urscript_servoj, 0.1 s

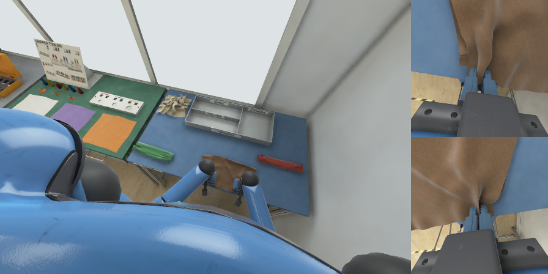R joints -25 -14 101 0 -87 24, 320 -106 14, 0 0 -100, 0 -100 0, 7. L joints -29 -12 100 0 -87 29, 321 83 14, 1 0 -100, 1 -100 0, 13. Torso joints 806. Base. Camera 93 19 896, 49 15 -86, 29 -96 0
servoj([-0.4281, -0.2411, 1.7631, 0.0001, -1.5206, 0.4261]) # right
rq_move(237) # right
servoj([-0.5030, -0.2160, 1.7426, -0.0029, -1.5187, 0.5145]) # left
rq_move(221) # left
set_torso([0.806])
set_base([0.000, 0.000, 0.0000])

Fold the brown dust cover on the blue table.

servoj([-0.4242, -0.2406, 1.7560, 0.0045, -1.5163, 0.4220]) # right
rq_move(234) # right
servoj([-0.4987, -0.2129, 1.7333, 0.0034, -1.5159, 0.5084]) # left
rq_move(237) # left
